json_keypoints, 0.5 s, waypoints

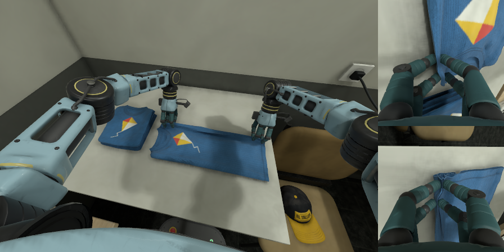R 526 -217 827, -39 0 -92, -92 0 39, 0, tips 18 -7 130, 19 10 131, -19 1 129, -19 -16 129. L 527 191 827, -39 0 -92, -92 0 39, 0, tips 18 4 131, 19 -13 130, -19 -5 131, -19 12 131. Base. Head 11 52. Camera 129 15 1354, 61 12 -79, 20 -98 0
{"right": {"points": [572.5, -216.7, 937.6, 535.3, -216.8, 823.1, 516.5, -216.7, 831.0], "thumb": [18.4, -7.1, 130.3], "index": [18.6, 9.6, 131.0], "middle": [-18.6, 0.6, 129.5], "ring": [-18.6, -15.5, 129.1]}, "left": {"points": [573.5, 190.8, 938.1, 517.7, 191.1, 831.3, 536.2, 191.1, 823.6], "thumb": [18.5, 3.6, 130.8], "index": [18.6, -12.5, 130.2], "middle": [-18.6, -4.8, 131.4], "ring": [-18.6, 12.0, 130.9]}, "base": [0.0, 0.0, 0.000], "head": [0.199, 0.900]}

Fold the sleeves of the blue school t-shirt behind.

{"right": {"points": [562.0, -216.9, 943.3, 567.6, -217.0, 817.3, 492.3, -216.8, 838.1], "thumb": [18.4, -35.8, 131.4], "index": [18.6, 36.6, 131.0], "middle": [-18.6, 36.1, 131.2], "ring": [-18.6, -35.0, 131.5]}, "left": {"points": [562.7, 191.5, 944.1, 493.6, 192.0, 838.7, 568.0, 191.8, 818.2], "thumb": [18.5, 35.7, 130.7], "index": [18.6, -35.6, 130.7], "middle": [-18.6, -36.7, 130.4], "ring": [-18.6, 35.9, 130.8]}, "base": [-0.1, 0.0, 0.000]}
